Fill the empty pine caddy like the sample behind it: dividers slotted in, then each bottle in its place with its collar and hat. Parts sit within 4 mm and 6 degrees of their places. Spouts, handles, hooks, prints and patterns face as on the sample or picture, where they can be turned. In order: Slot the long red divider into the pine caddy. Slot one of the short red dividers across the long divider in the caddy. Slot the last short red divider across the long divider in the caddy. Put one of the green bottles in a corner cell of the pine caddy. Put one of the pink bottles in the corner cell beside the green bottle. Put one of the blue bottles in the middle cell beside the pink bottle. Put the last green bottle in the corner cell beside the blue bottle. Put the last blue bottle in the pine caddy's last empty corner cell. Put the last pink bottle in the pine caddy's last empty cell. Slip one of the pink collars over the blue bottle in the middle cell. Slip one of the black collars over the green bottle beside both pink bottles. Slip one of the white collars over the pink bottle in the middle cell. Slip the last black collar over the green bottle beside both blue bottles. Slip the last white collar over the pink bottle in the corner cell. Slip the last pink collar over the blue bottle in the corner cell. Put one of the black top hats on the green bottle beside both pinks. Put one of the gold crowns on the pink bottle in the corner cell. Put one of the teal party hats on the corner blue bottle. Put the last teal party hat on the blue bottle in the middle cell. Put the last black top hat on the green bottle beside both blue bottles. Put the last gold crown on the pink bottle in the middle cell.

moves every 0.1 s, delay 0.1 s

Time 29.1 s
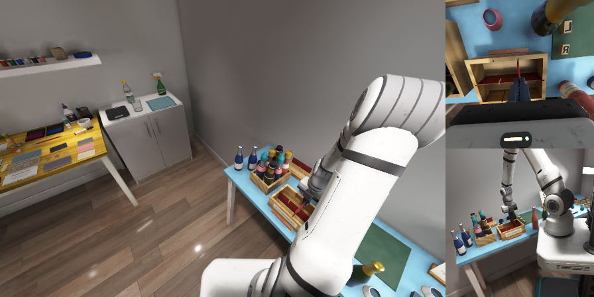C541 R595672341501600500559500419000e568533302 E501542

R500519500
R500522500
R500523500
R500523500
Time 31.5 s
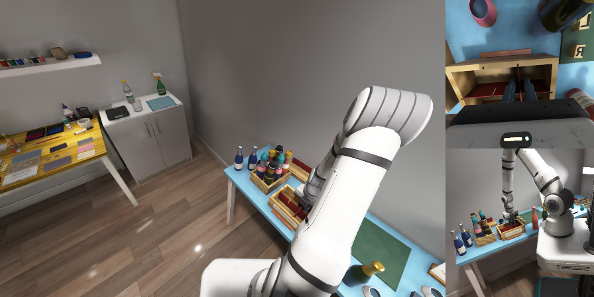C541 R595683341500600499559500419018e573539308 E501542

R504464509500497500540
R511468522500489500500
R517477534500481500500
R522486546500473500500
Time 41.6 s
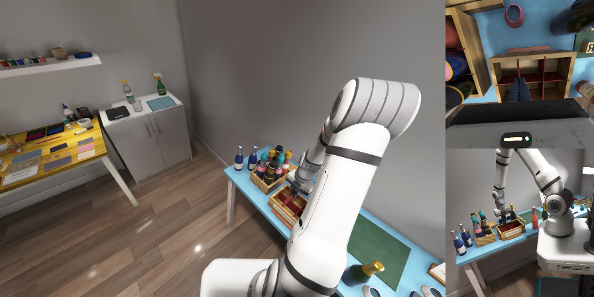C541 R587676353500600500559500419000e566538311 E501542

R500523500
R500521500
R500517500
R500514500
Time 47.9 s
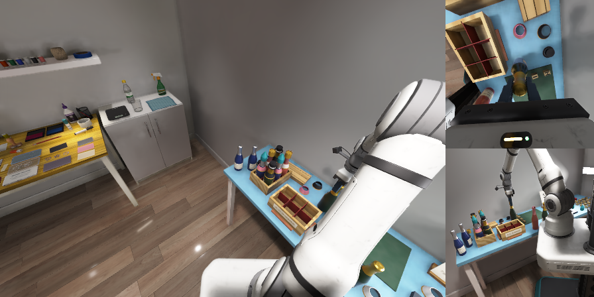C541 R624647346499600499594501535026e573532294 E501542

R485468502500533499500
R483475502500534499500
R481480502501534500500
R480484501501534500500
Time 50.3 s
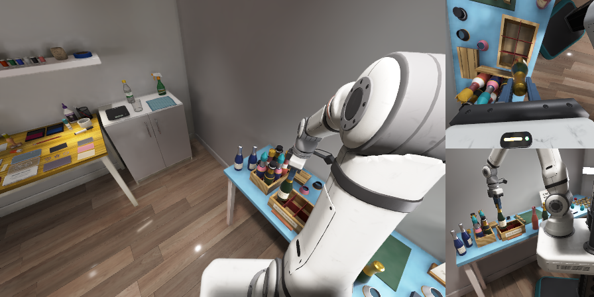C541 R573636352500600499441499420026e548522282 E501542

hold
R500499499
hold
R500499500
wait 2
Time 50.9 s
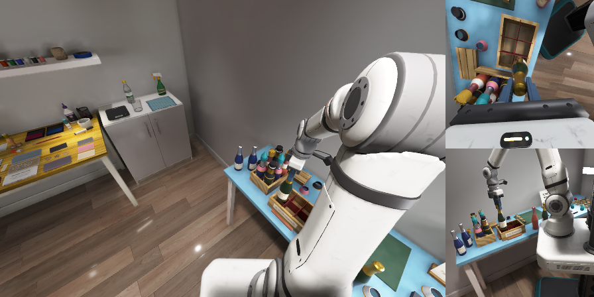C541 R573637352500600499441499419026e548522282 E501542

R500502500
R499507500
R499510500
R500512500500501500500
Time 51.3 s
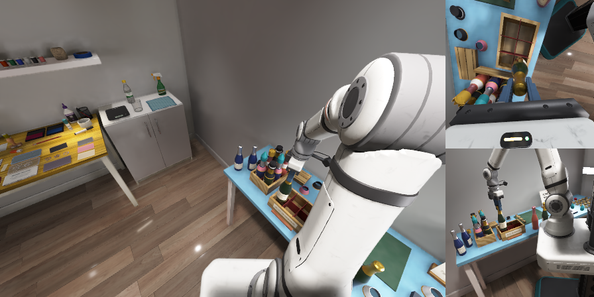C541 R573640352500600499441499419026e549523284 E501542

R500517499
R500523499
R500527499
R500526500
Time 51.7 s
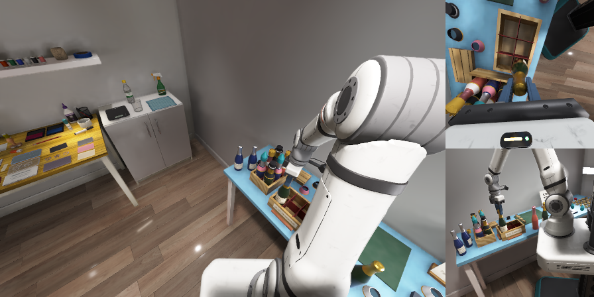C541 R573649352500600499440500420026e551525290 E501542

R500520499
R500513500
R500505500
hold
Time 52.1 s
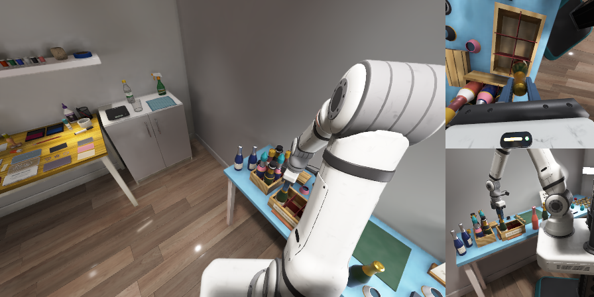C541 R573655352500600499440499420026e552526295 E501542

hold
R500498500
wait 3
R500500500500500500514
hold
hold
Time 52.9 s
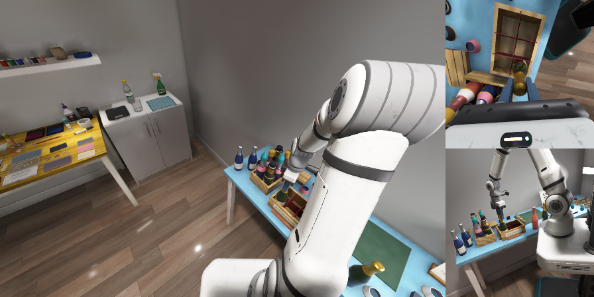C541 R573655352500600499440499420026e552526295 E501542

hold
hold
hold
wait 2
R502492497
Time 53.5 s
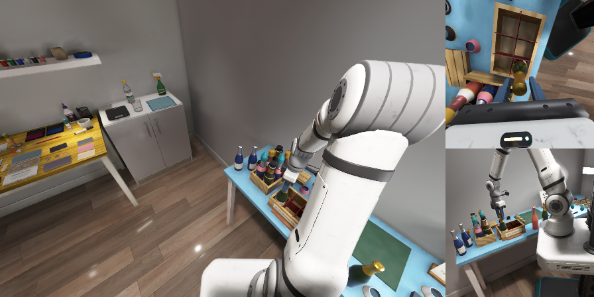C541 R573655352500600499440499420040e552526295 E501542

R506485494500500500510
R516478484
R527476474500501500500
R535477462500502500500
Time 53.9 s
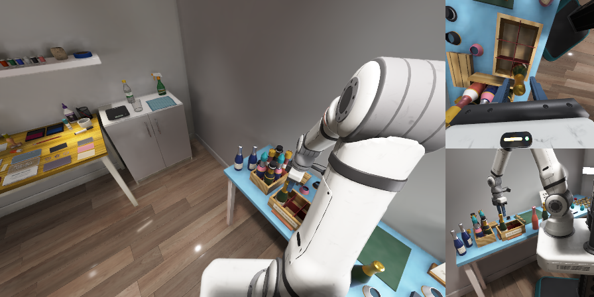C541 R579648346500600499440499420050e552523286 E501542

R537481452500503500500
R535485445
R531487441500503500500
R527490439
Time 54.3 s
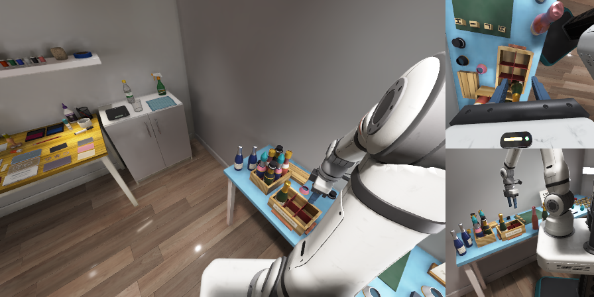C541 R593641326499600500437500422050e550520271 E501542

R524493438499503499500
R520498441
R516502447499502500500
R511507461
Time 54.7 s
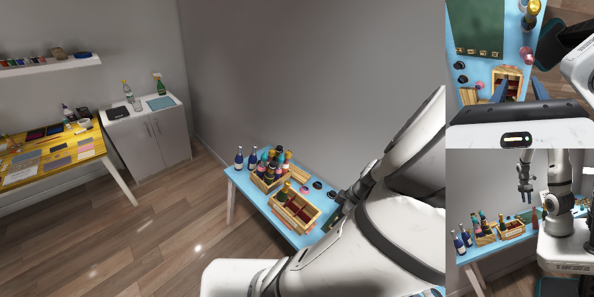C541 R601640303499600501435500424050e545519262 E501542

R507510476499501500500
R504508489
hold
hold
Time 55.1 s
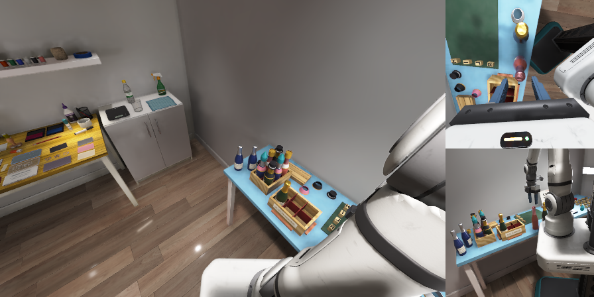C541 R603642296499600500434499425050e546519262 E501542

hold
hold
R499509501
R498518501
R498527501
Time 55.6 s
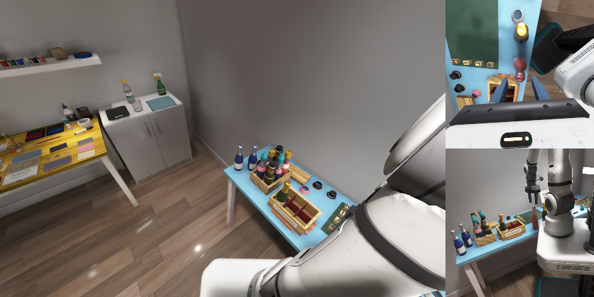C541 R602645297499600500434499425050e548519264 E501542

R499529500
R499526500
R500519500
R500510500
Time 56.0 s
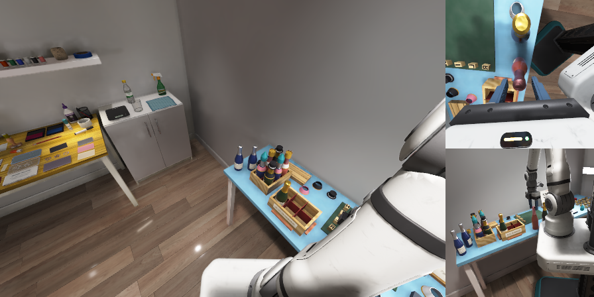C541 R602655297499600500434499425050e557521269 E501542

hold
R500500500
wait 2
R500500500500500500460
R500500500500500500460
R500500500500500500460
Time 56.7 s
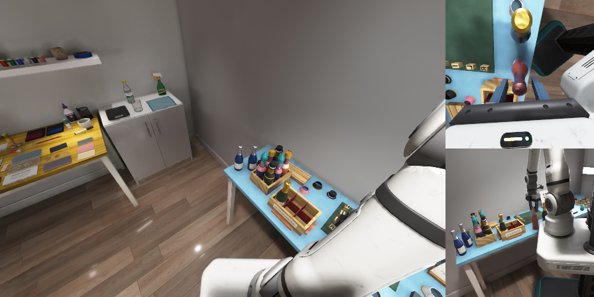C541 R602657297499600500434499425050e558521269 E501542

hold
R500499500500500500460
R500499500500500500462
hold
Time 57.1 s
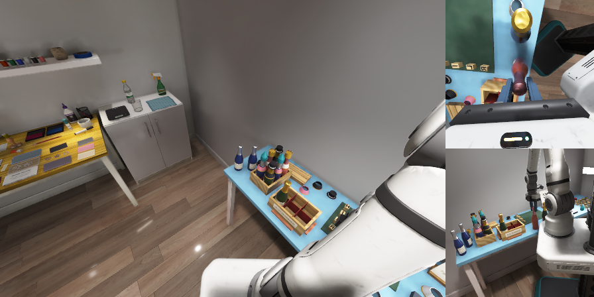C541 R602657297499600500434499425026e558521269 E501542

R500500500
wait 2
R500491500
R500481501500498500500
R500469506500490499500
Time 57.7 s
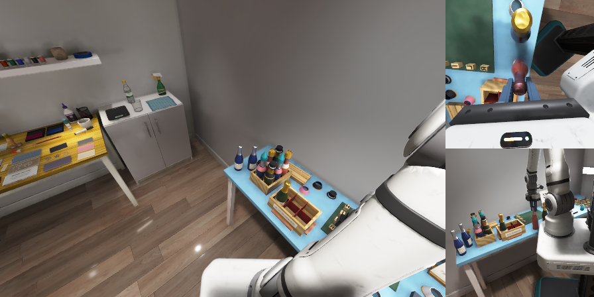C541 R602655297499600500434499425026e555520268 E501542

R499461512500480499500
R499463521501472499500
R499469526501468500500
R499477528500466500500
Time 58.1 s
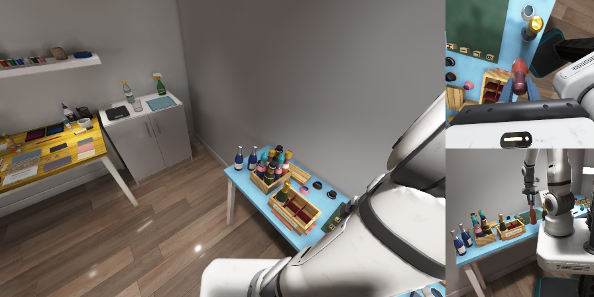C541 R601642302499600500459499409026e547519263 E501542

R499480529500466500500
R498483528500466500500
R498485527501466500500
R498488527501466499500
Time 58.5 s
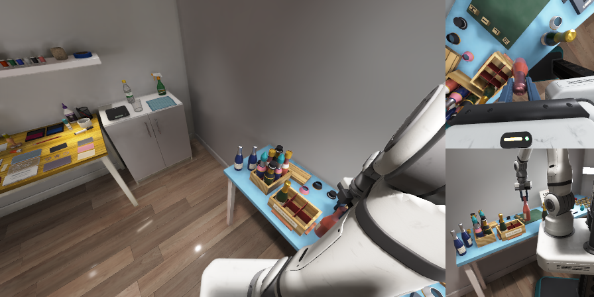C541 R601634314499600499505499400026e547519265 E501542

R497491528500466499500
R496494528500466500500
R495495528500466500500
R495496528500467500500
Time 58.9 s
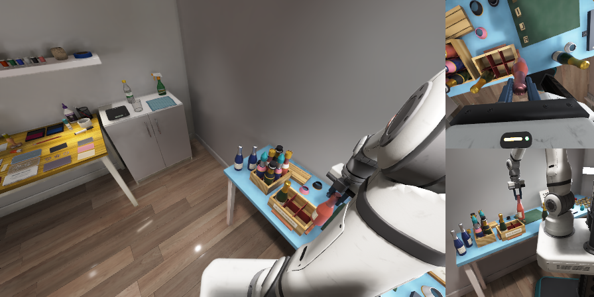C541 R600632325499600500550500414026e549520269 E501542

R494496527500467500500
R493497528500466500500
R492498528500466500500
R490498528500466500500
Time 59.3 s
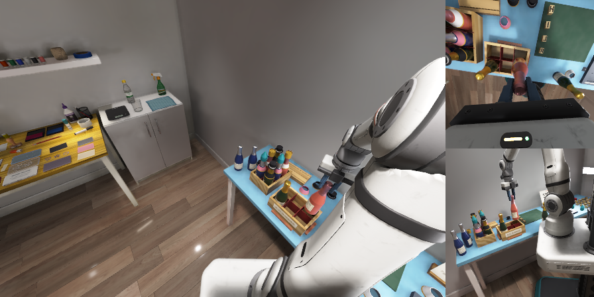C541 R597631336500600499584500446026e551521275 E501542

R490499530500466500500
R488499530501466500500
R485501530500466500500
R482502531500467500500
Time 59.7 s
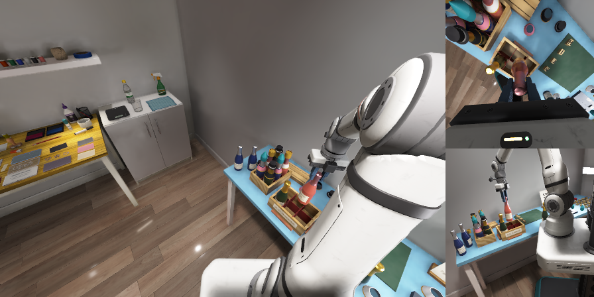C541 R593632348500600500600500490026e553522282 E501542

R481504531500468500500
R483506526500475500500
R488506517500483500500
R494506508500491500500
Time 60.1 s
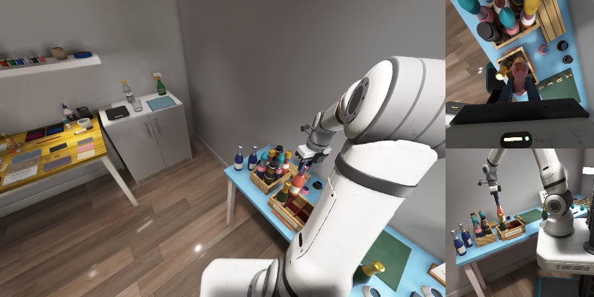C541 R586634359500600499596500530026e553525289 E501542

R498504503
R499503500
R500501499
R500500499
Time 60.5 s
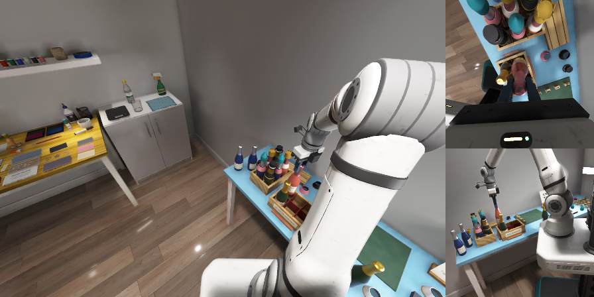C541 R585637361500600499594500535026e554525291 E501542

hold
hold
hold
R500502499
R501506499
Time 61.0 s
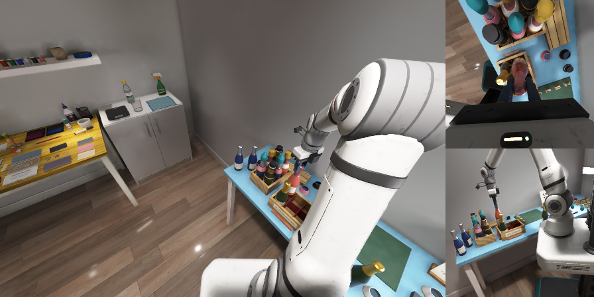C541 R585637361500600499594500535026e554525291 E501542

R501510499
R500511500500499500500
R499517499
R500523499
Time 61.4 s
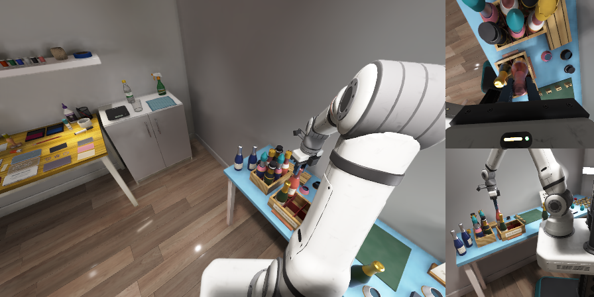C541 R585642361500600499594500535026e555527294 E501542

R500527499
R500525500
R499520499
R500513500
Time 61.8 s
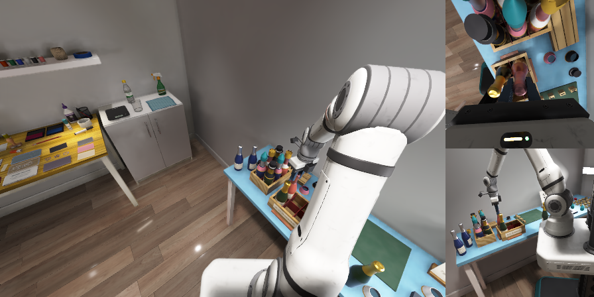C541 R585653361500600499593500535026e558530300 E501542

R500505500
hold
hold
R500498500
hold
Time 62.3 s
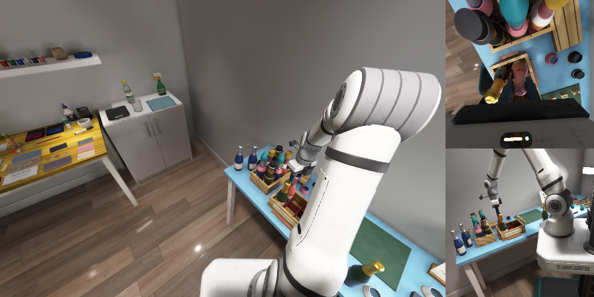C541 R585655361500600499593500535026e558530301 E501542

hold
hold
R500500500500500500514
hold
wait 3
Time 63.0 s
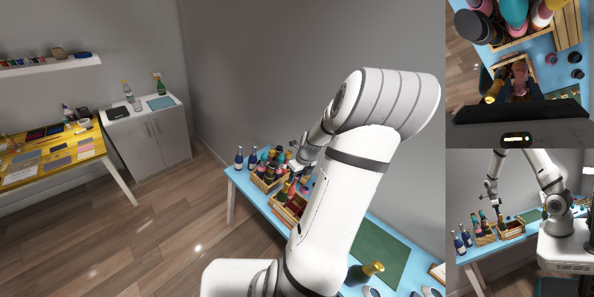C541 R585655361500600499593500535040e558530301 E501542

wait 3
R499493501
R498484505500499500500
R493472515500494500500
R488465526500488500510
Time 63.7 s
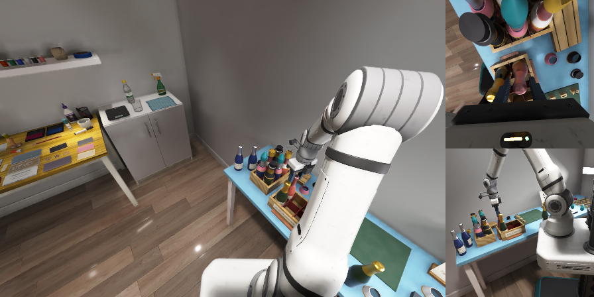C541 R584651362500600499593500536040e557529299 E501542

R483461538500482500500
R480462545500477500500
R476467550500472500500
R472474553500469500500
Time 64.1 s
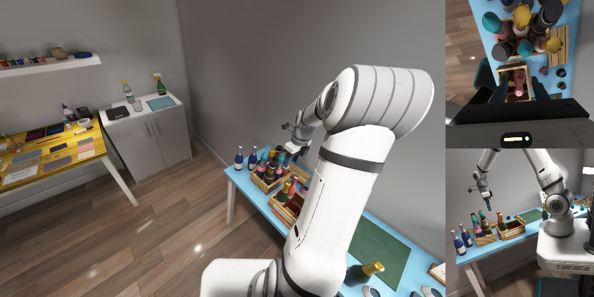C541 R577636378500600499580500560050e553530303 E501542

R468486554500468500500
R465498554500468501500
R461509551500470501500
R458514547501472500500
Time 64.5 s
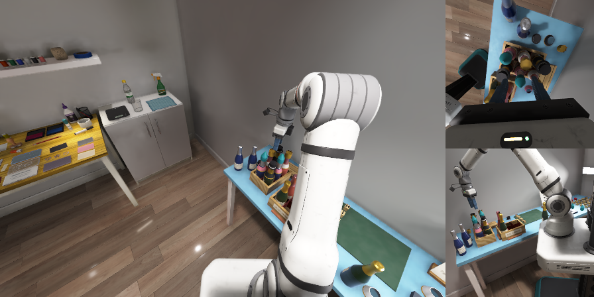C541 R564632399500600499546501589050e549539317 E501542

R459519539501475500500
R463521531501480500500
R474521520500487501500
R484516511501492501500
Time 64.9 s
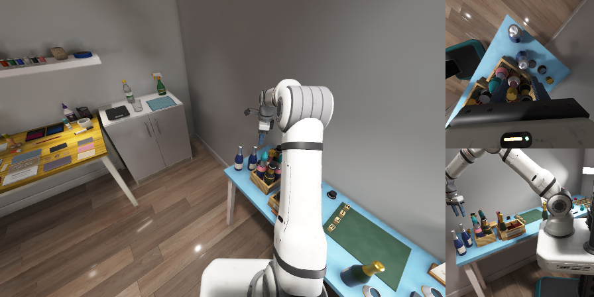C541 R549639414500600499516501599050e543548329 E501542

R494509503
R499503500501499500500
hold
R500500500
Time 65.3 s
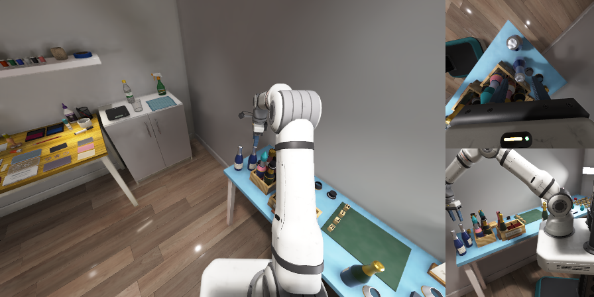C541 R546643416500600499511501599050e542549330 E501542

hold
R501504500
R502513500
R503522500
R502528500
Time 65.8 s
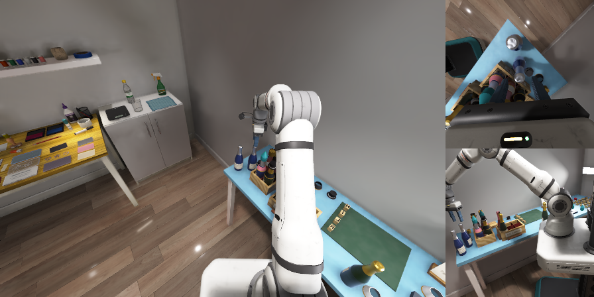C541 R547646416500600500511500599050e543550331 E501542

R501528499
R500524499
R500515500
R500506500
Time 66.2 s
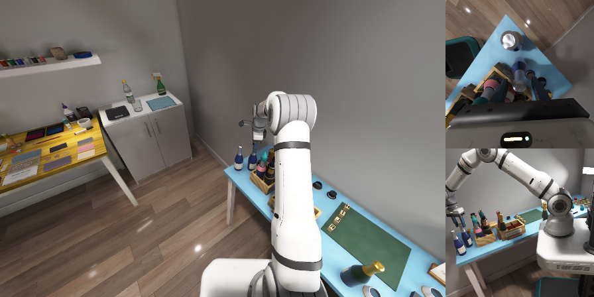C541 R547656416500600499511501599050e543554334 E501542

hold
hold
hold
R500500500500493500500
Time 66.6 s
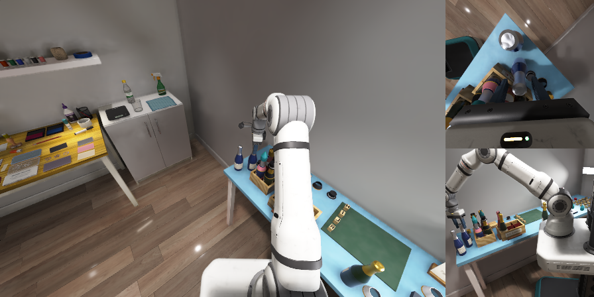C541 R547657416500600500511500599050e543554334 E501542

R500500500500485500500
R500500500500479500500
R500499500500477500500
R500499500500478500500
